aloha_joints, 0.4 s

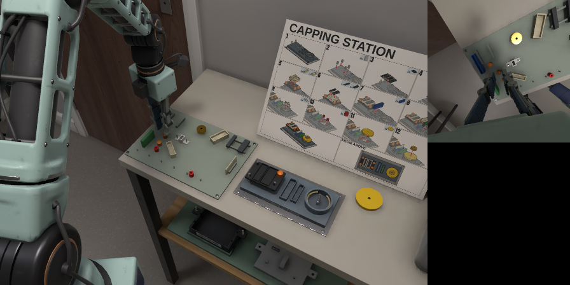R joints 15 41 3 99 -2 41 34, 531 -112 48, 0 1 -100, -70 -71 0, 20. Torso joints 334. Base. Camera -205 -255 775, 67 1 -74, -5 -100 -6
[0.256, 0.718, 0.044, 1.721, -0.037, 0.708, 0.588, 0.15, 0.334, 0.000, 0.000, 0.000]

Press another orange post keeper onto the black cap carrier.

[0.259, 0.725, 0.047, 1.722, -0.034, 0.698, 0.584, 0.15, 0.334, 0.000, 0.000, 0.000]
